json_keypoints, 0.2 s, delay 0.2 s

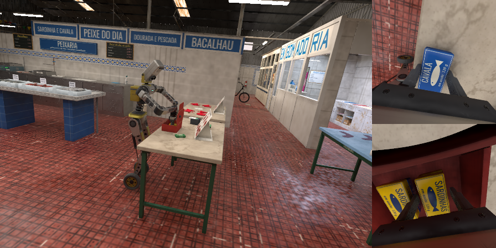R 389 -76 46, 0 0 -100, -9 -100 0, 76. L 332 435 19, 0 0 -100, 100 -8 0, 59. Base. Camera 711 -2341 711, -7 96 -26, 99 10 10
{"right": {"points": [388.8, -76.1, 165.9, 393.3, -28.3, 45.9, 384.5, -124.2, 46.0]}, "left": {"points": [331.7, 435.4, 138.6, 371.5, 432.1, 18.7, 292.4, 438.8, 18.5]}, "base": [0.0, 0.0, 0.000]}

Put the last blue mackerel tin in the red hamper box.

{"right": {"points": [386.7, -88.1, 248.4, 388.8, -44.2, 129.1, 388.4, -128.6, 127.9]}, "left": {"points": [334.4, 415.6, 205.6, 369.2, 410.4, 85.7, 300.6, 421.1, 85.5]}, "base": [0.1, 0.1, 0.000]}
